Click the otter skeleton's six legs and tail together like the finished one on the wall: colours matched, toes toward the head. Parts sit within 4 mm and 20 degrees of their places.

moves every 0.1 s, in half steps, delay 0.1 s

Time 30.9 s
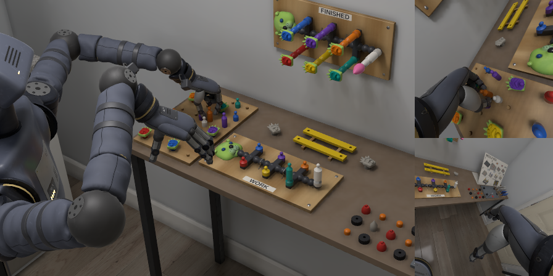C535 R471718545500600500600500506096t515488623i521606624m504606625r487607622l472604602e442688464 L482789689500600500405500469009t515470624i515436626m506457574r490459566l479461560e380730700

Lt500496500i500506500
Lt500496500i500506500
L500498500t501496499i501505499
L500488500t501489496i502511496m500500497r500500498l500500498
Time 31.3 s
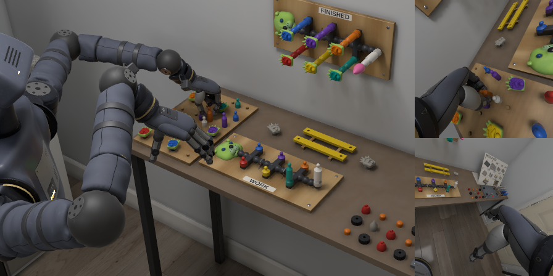C535 R471718545500600500600500506096t515488623i521606624m504606625r487607622l472604602e442688464 L482789689500600500405500469005t515468625i515440626m506457574r490459566l479461560e380730700

L500474500t502481493i503518492r500500497l501500497
L500456496t501480493i503519492m500500497
L504444492t502480493i504519492m500500497r500500497l501499497
L518444471m500500497r500500497
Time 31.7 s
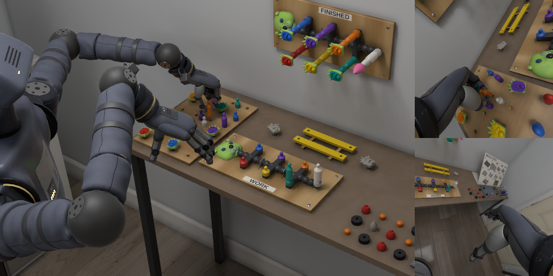C535 R471718545500600500600500506096t515488623i521606624m504606625r487607622l472604602e442688464 L482780689500600500405500468003t515467624i516441625m506456571r490459562l479461557e380729700

L535450446m500500497l500500498e546500497
L548468429502500498500m500500497r500500497l500500498e566502492
L556488421e575504488
L555498417i500519492m500500497r500499497l500499498e583504481
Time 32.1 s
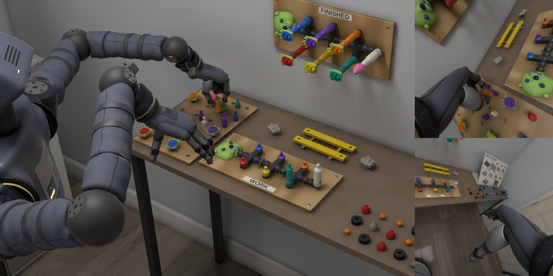C535 R471718545500600500600500506096t515488623i521606624m504606625r487607622l472604602e442688464 L492773674501600501405501469003t515467624i519441625m506456567r490460559l479460554e393730698

L558498419e585506475
L560500421t503480493m500500497l500499498
L560502421r499499498
L562502422
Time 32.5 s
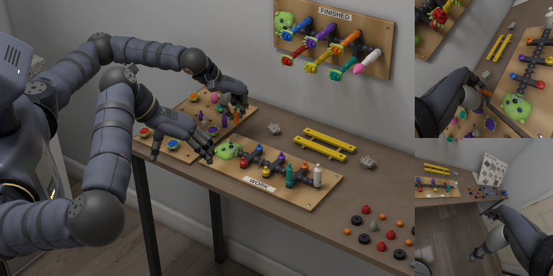C535 R471718545500600500600500506096t515488623i521606624m504606625r487607622l472604602e442688464 L503773659501600501405501468003t515467624i516441625m506456565r490459557l479459552e407731694

L564500424m500499498r499499499l500499499
L566500426500500498500
L568500428
L570500432e571498438
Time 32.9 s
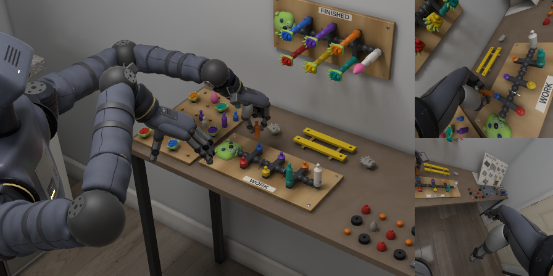C535 R471718545500600500600500506096t515488623i521606624m504606625r487607622l472604602e442688464 L517773642501600501405502468004t516467624i516441625m506455562r490458556l478458551e425733683

L575500436e568492432
L579500440
L579500442
L571502450
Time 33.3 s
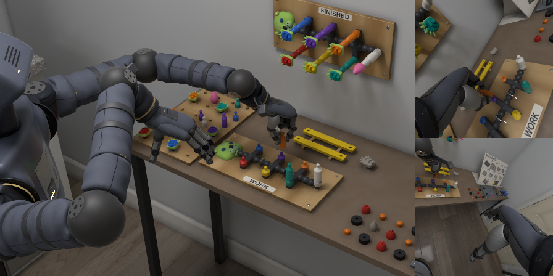C535 R471718545500600500600500506096t515488623i521606624m504606625r487607622l472604602e442688464 L534773628501600501405501468004t516467624i516441625m506455562r490458556l478458551e441732668

L560506461500500496500
L539518476
L518526491
L506520500
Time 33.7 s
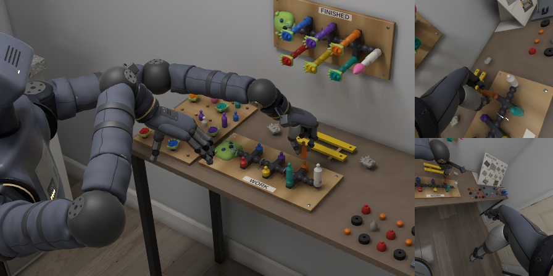C535 R471718545500600500600500506096t515488623i521606624m504606625r487607622l472604602e442688464 L546777621502600501405503468004t516467624i516441625m506455562r490458556l478458551e450734653

hold
hold
hold
L500504502t502481493i503518493r500499500
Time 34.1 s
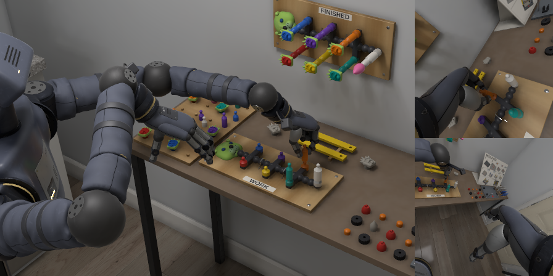C535 R471718545500600500600500506096t515488623i521606624m504606625r487607622l472604602e442688464 L546778621503600501405503469004t516467624i516441625m506455562r490458556l478458551e450734653

L502508504500500502500
L500512504t502482494i503517494
L500514500t502486496i502513496
L500510500t501496499i501505499
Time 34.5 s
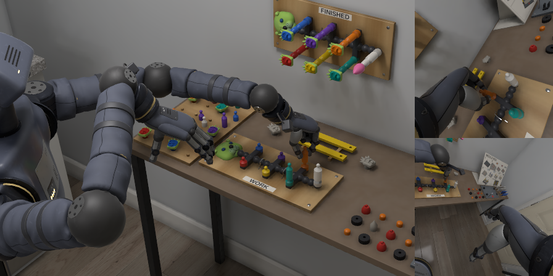C535 R471718545500600500600500506096t515488623i521606624m504606625r487607622l472604602e442688464 L546780621502600501405502469004t516467624i516441626m506455562r490457556l478458551e450736652

L500506500t500501500i500500499
Lt500503500i500499499
L500498500t499503500i499497500
L500480500498500502500t499504500i499496500
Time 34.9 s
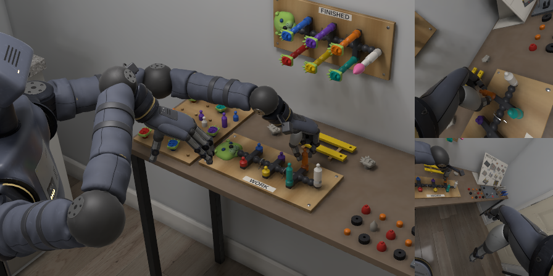C535 R471718545500600500600500506096t515488623i521606624m504606625r487607622l472604602e442688464 L546781621502600501405502469007t516469624i516439625m506455562r490457556l478458551e450736652

L500462498498500504500t499504500i499495500m500501505r500502503l501502502
L500470498i500496500m500501504r500501503l500501503
Lt500501500m500501508r500502507l501502506
Lm500500504r500501504l500501504
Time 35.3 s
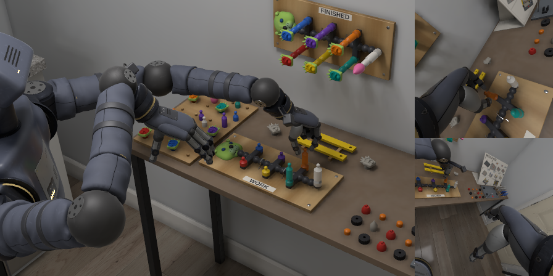C535 R471718545500600500600500506096t515488623i521606624m504606625r487607622l472604602e442688464 L546775621500600500405500469013t515473624i515433625m506456567r490459560l478460554e451733651

Lt500495500i500504500m500500507r500501507l501501505
Li500505500m500500505
Lt500495500i500505500r500500503
Lt500496500i501505500l500500501
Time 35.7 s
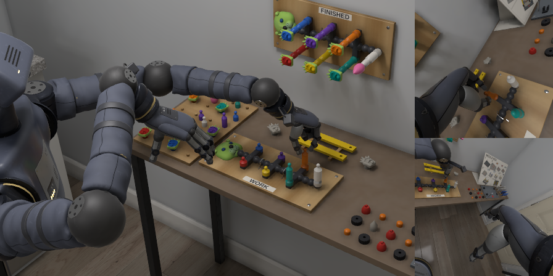C535 R471718545500600500600500506096t515488623i521606624m504606625r487607622l472604602e442688464 L546775621500600500405500468006t515469624i515437626m506457574r490460566l479461559e451733651

Lt500496500i501505500
Lt500496500i501505500
Lt500496500i500505500
Lt500496500i500505500
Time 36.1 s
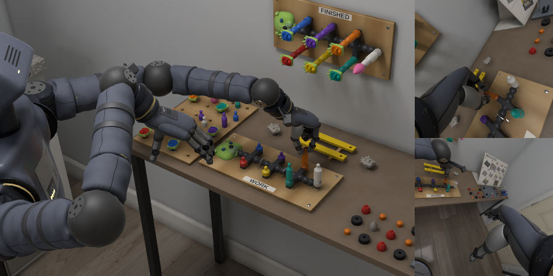C535 R471718545500600500600500506096t515488623i521606624m504606625r487607622l472604602e442688464 L546775621500600500405500468000t515465624i516443626m506457574r490460566l478461559e451733651

Lt500499500
Lt500494498i501507497m500500499r500500499
Lt501487495i502513494m500500497r500500497l501500497
Lt502482493i503516493
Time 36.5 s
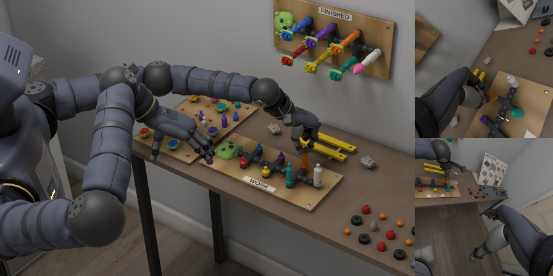C535 R471718545500600500600500506096t515488623i521606624m504606625r487607622l472604602e442688464 L546775621500600500405500468000t515464625i516445626m506457574r490460566l478461559e451733651

L498502500m500500497r500500497
L498514502500500502500m500500497r500500497l501500498e500500500
L498526502m500500497l501500498e500502500
L498534504500500504500m500500497r500500497l500500498
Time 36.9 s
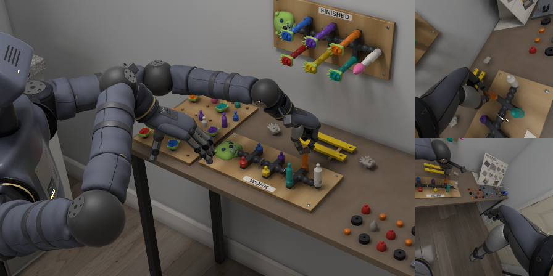C535 R471718545500600500600500506096t515488623i521606624m504606625r487607622l472604602e442687464 L546776621500600500405501468000t515462624i516445625m506456569r490460561l479461556e451733651

L498544504500500506500m500500497r500500497l500500498
L498544504
Li503516494m500500497r500499497l500499498
Lt501486495i502514494m500500497
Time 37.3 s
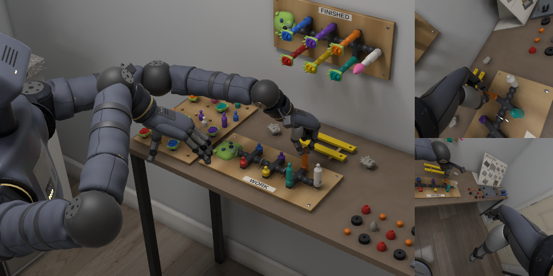C535 R470718544500600500600500506096t515488623i521606624m504606625r487607622l472604602e442688464 L546777621500600500405501469000t515462624i517446625m507456567r490460559l479461554e451733651

Lt501489497i502511496
L498540504t500490497i501510496m500499499r500498500l500499499
L498524502500500504500t501494498i501506498m500499501l500499500
L498508500500500502500t500496499i500504499m500500501r500499501l500500501
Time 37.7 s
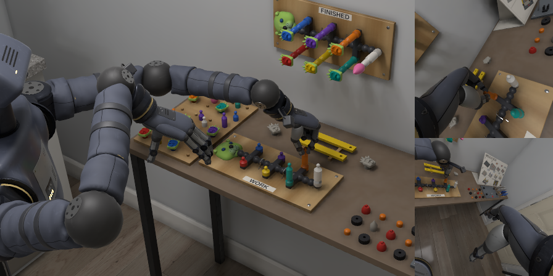C535 R470718544500600500600500506096t515488623i521606624m504606625r487607622l472604602e442688464 L546777621500600500405500469000t515463624i517446625m507456564r490458557l478459552e451733651

L500504500t500499500i500502500r500501500l500501501
L500502500500500500500t500501500i501500500m500501499l500501500
L498502500t500501500i500498500
L498502500t500502500i500497500
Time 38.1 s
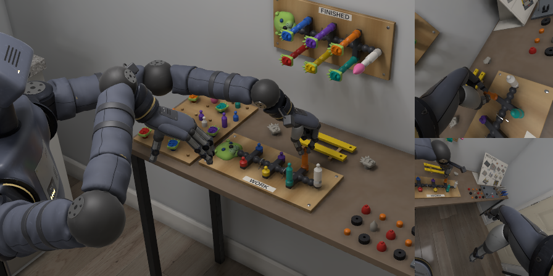C535 R471718545500600500600500506096t515488623i521606624m504606625r487607622l472604602e442688464 L546776621500600500405501469000t515465624i517444625m507456564r490459558l478460552e451733652

L500500500t500504500i499496500
L500498500t500509500i499488500m500500502r500501503l501501503
L500486500i498486500m500500507r500502503l501501504
L494476500t500506500i499491500r500501506l501500503
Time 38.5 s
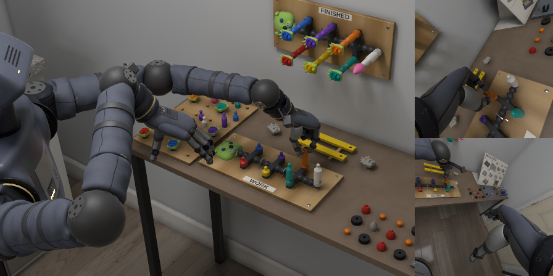C535 R471718545500600500600500506096t515488623i521606624m504606625r487607622l472604602e442688464 L546775621500600500405500469011t515472624i516434625m507457566r491460560l479461555e451733652

L474474509500502500500i499497500m500500504l500500502
L453478521500506500500i500501500m500500502l500500502
L430486532500508500500m500500502r500500502l500501502
L414492537500510500500r500500502l500500502e441502587
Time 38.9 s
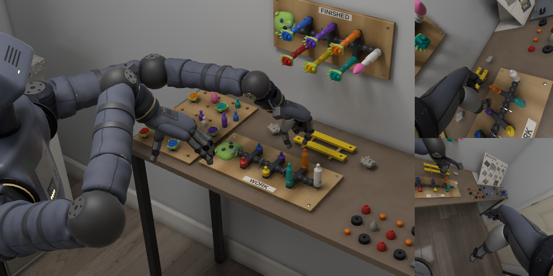C535 R471718545500600500600500506096t515488623i521606624m504606625r487607622l472604602e442688464 L537771625501600501404501472015t515474624i515431625m507457571r491460564l479461557e445732663

L406494539500512502500m499500502e431498588
L402496542500510502500m499500502l500500502e428498580
L400498542500510502500e420498577
L400500542498512502500
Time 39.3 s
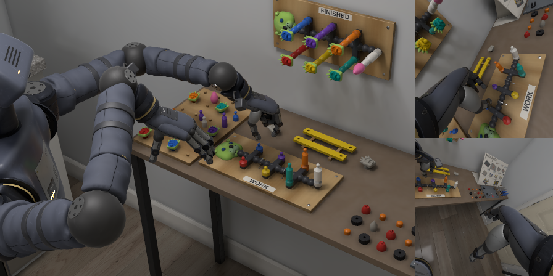C535 R471718545500600500600500506096t515488623i521606624m504606625r487607622l472604602e442688464 L515770634501600501402501480015t515474624i515431625m506457573r491460566l478461560e429732681

L400500542498512502500
L400502542500510502500
L402500542500510500500
L402500542500512502500
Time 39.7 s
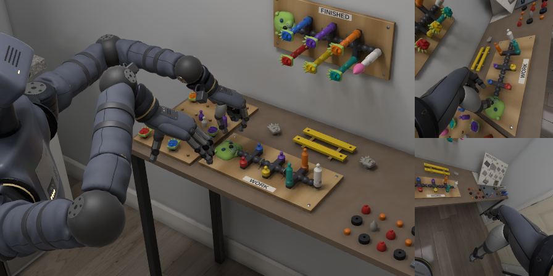C535 R471718545500600500600500506096t515488623i521606624m504606625r487607622l472604602e442688464 L494770643501600500401501488015t515474624i515431625m506457574r491460566l478461560e408731693

L400500542500512502500
L400500542500510502500
L402500542500510502500
L402502542498512500500
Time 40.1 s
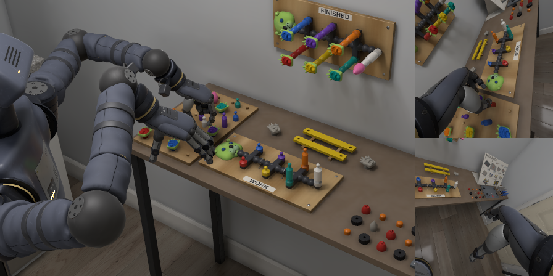C535 R471718545500600500600500506096t515488623i521606624m504606625r487607622l472604602e442688464 L472770652500600501400500496015t515474624i515431625m506457574r491460566l478461560e382729700

L402504542498512500500
L404508539500510502500
L414514535500508502500e383486479
L428518530500508502500
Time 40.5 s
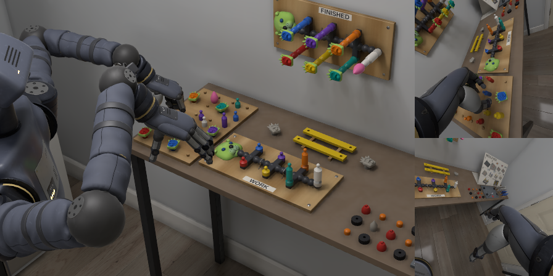C535 R471718545500600500600500506096t515488623i521606624m504606625r487607622l472604602e442688464 L451772661500600500400500504015t515474624i515431625m506457574r491460566l478461560e354724697

L451526521500506500500
L473530514500504500500
L490520507
hold
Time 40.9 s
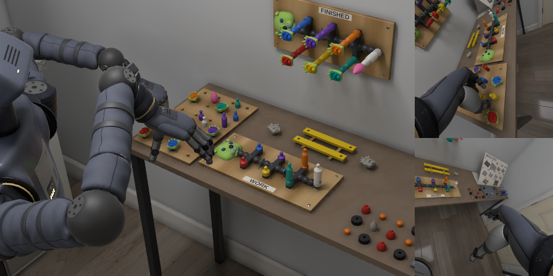C535 R471718545500600500600500506096t515488623i521606624m504606625r487607622l472604602e442688464 L443777664500600500400500507015t515474624i515431625m506457574r491460566l478461560e344723693

L500500500
hold
L500502500
L500522498500502502500
L500542498
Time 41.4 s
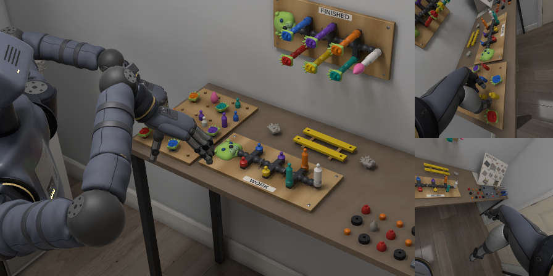C535 R471718545500600500600500506096t515488623i521606624m504606625r487607622l472604602e442687464 L443778664500600500400500507015t515474624i515431625m506457574r491460566l478461560e344722693

L500550500
L500544500t500496500i500503500
L500528500i500504500
L500512500t500496500i500504500
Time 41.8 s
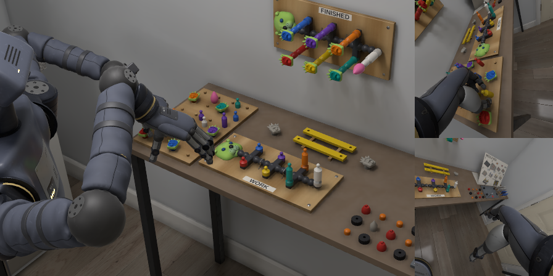C535 R471718545500600500600500506096t515488623i521606624m504606625r487607622l472604602e442687464 L443788664499600500400499508012t515472624i515433625m506457574r491460566l478461560e346722694

L500504500t500496500i500505500
Li500505500
Lt500497500i500505500
L500498500t500496500i500505500
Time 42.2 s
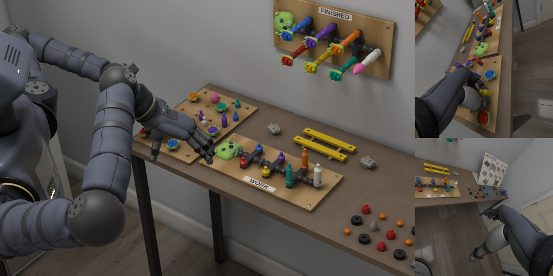C535 R471718545500600500600500506096t515488623i521606624m504606625r487607622l472604602e442687464 L443789664500600500400500508006t515468624i515437626m506457574r491460566l478461560e347722694

L500488500t500501500i500501500
L502474498t500493498i501508498m500500499r500499499l501500499
L508458494t502485495i503515494m500500497r500500497l501500497
L519450487t502480493i503519492e514512507
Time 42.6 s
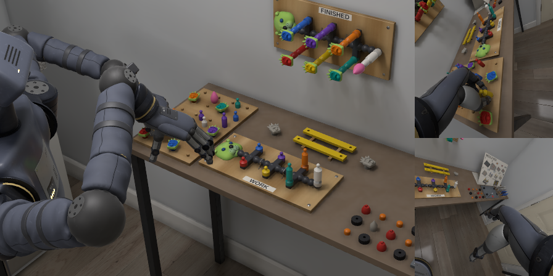C535 R471718545500600500600500506096t515488623i521606624m504606625r487607622l472604602e442687464 L444785664499600500400499508004t515468624i516440626m506457573r491460565l479461559e346722694

L543450474m500500497r500500497
L564458460t503480493m500500497r500500497l501499497
L577470452498500498500m500500497
L583480449m500500497r499500497
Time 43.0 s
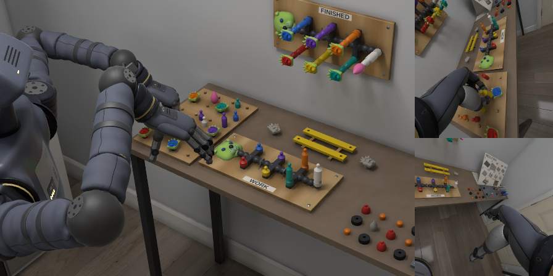C535 R471718545500600500600500506096t515488623i521606624m504606625r487607622l472604602e442688464 L454775657500600500400500508003t515467624i516441625m506457569r491460561l479461556e357725698

L583488447m500500497r499500497l500500498
L583494447
L585500447m500500497r500499498l500500498
L585500447e611508482
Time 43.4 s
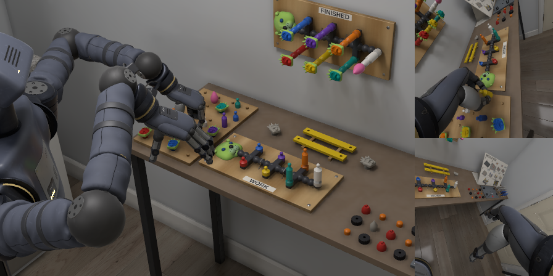C535 R471718545500600500600500506096t515488623i521606624m504606625r487607622l472604602e442688464 L475773644500600500400500508003t515467624i516441625m506456566r490460558l479460553e389730699

L585500447e607506472
L583500447m500499498r500499499l500499499
L583502447500498498500
L583502447
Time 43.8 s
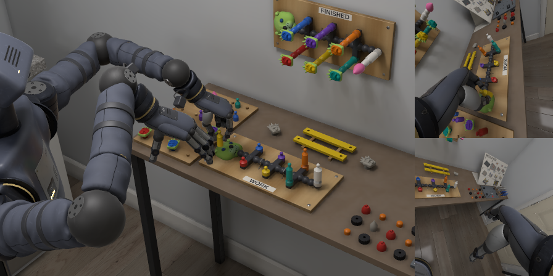C535 R471718545500600500600500506096t515488623i521606624m504606625r487607622l472604602e442688464 L492773634500600500400500508003t515467624i516441625m506456564r490459557l479460552e407731694

L583502447500500498500r499499499l500499499
L583504447
L576506454
L562510460500500496500e550502457
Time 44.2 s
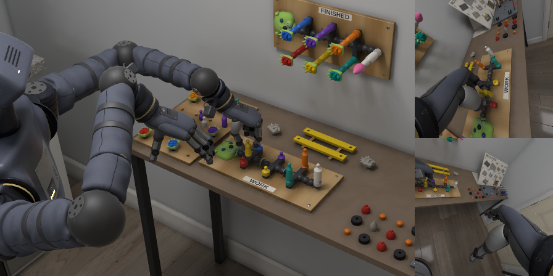C535 R471718545500600500600500506096t515488623i521606624m504606625r487607622l472604602e442688464 L512774621501600500400501507003t515467624i516441625m506455563r490458556l478458551e430734680

L543516474
L525520485
L510516493
hold
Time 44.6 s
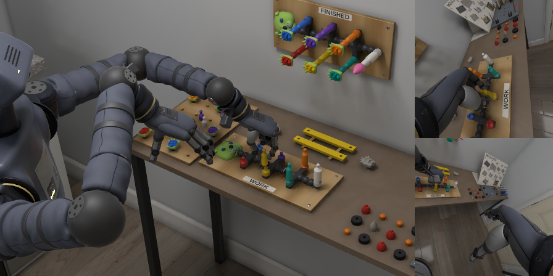C535 R471718545500600500600500506096t515488623i521606624m504606625r487607622l472604602e442688464 L519778617502600500400502508003t515467624i516441625m506455563r490458556l478458551e435735675

L500498502
hold
hold
L502500502500500502500t504482494i503516494r500499500
